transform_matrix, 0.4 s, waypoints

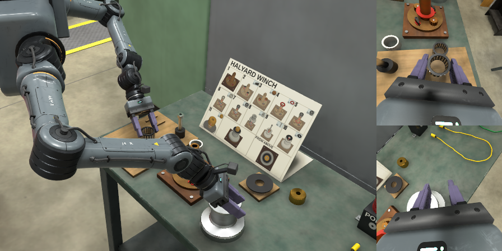R 511 -556 157, 67 -23 -71, -33 -94 0, 43. L 350 -74 88, 16 -75 -64, -98 -22 1, 53. Base. Camera 121 -1312 1050, 24 77 -60, 96 -27 3
right matrix: 0.668 -0.332 0.666 0.511 -0.236 -0.943 -0.233 -0.556 0.705 -0.002 -0.709 0.157; gripper: 0.043
left matrix: 0.145 -0.976 0.163 0.350 -0.627 -0.218 -0.748 -0.074 0.765 0.006 -0.644 0.088; gripper: 0.053
base: 0.000 0.000 0.000

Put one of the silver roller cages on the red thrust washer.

right matrix: 0.668 -0.332 0.666 0.511 -0.236 -0.943 -0.232 -0.556 0.705 -0.002 -0.709 0.157
left matrix: 0.173 -0.963 0.206 0.416 -0.617 -0.269 -0.740 -0.178 0.768 0.000 -0.641 0.175; gripper: 0.043
